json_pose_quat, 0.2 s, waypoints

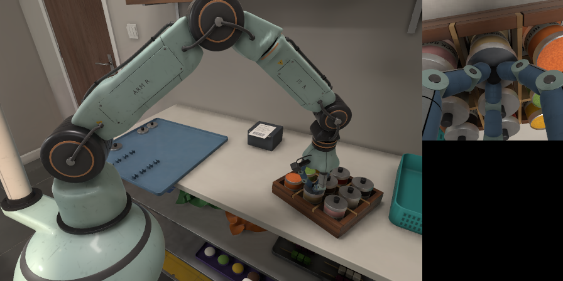R 353 -458 90, 12 3 -99, 91 39 12, 9, tips 0 -11 145, 11 7 146, -11 8 146. Base. Camera -316 -475 605, 77 41 -49, 44 -90 -6
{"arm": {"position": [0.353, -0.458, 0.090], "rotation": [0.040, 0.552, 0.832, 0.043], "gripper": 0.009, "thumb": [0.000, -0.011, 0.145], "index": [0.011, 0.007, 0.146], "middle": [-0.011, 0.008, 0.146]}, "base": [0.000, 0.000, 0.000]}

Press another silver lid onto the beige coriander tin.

{"arm": {"position": [0.353, -0.458, 0.076], "rotation": [0.039, 0.552, 0.832, 0.044], "gripper": 0.000, "thumb": [0.000, 0.002, 0.138], "index": [-0.009, -0.004, 0.133], "middle": [0.010, -0.005, 0.132]}}
